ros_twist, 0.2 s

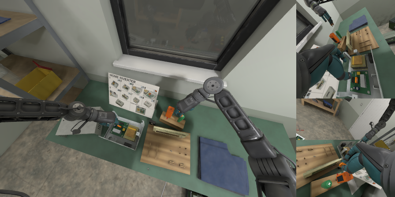R 478 -129 296, 2 1 -100, -57 82 0, 3, tips 15 38 124, 23 56 125, 6 57 125, -10 43 56. L 356 259 231, 0 0 -100, -34 94 0, 26, tips 15 -18 124, 15 -76 125, 7 -43 74, -10 -40 66. Base. Head 11 59. Camera 227 13 825, 51 10 -86, 20 -98 0

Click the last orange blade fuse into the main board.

right_twist: {linear: {x: 0.000, y: 0.000, z: 0.000}, angular: {x: 0.00, y: 0.00, z: 0.00}}
right_gripper: {position: 0.000}
right_thumb: {thumb_x: 0.000, thumb_y: 0.000, thumb_z: 0.000}
right_index: {index_x: 0.000, index_y: 0.000, index_z: 0.000}
right_middle: {middle_x: 0.000, middle_y: 0.000, middle_z: 0.000}
right_ring: {ring_x: 0.000, ring_y: 0.000, ring_z: 0.000}
left_twist: {linear: {x: 0.000, y: 0.000, z: 0.000}, angular: {x: 0.00, y: 0.00, z: 0.00}}
left_gripper: {position: 0.026}
left_thumb: {thumb_x: 0.000, thumb_y: 0.000, thumb_z: 0.000}
left_index: {index_x: 0.000, index_y: 0.000, index_z: 0.000}
left_middle: {middle_x: 0.000, middle_y: 0.000, middle_z: 0.000}
left_ring: {ring_x: 0.000, ring_y: 0.000, ring_z: 0.000}
cmd_vel: {linear: {x: 0.000, y: 0.000}, angular: {z: 0.39}}
head: {pan: 0.00, tilt: 0.00}
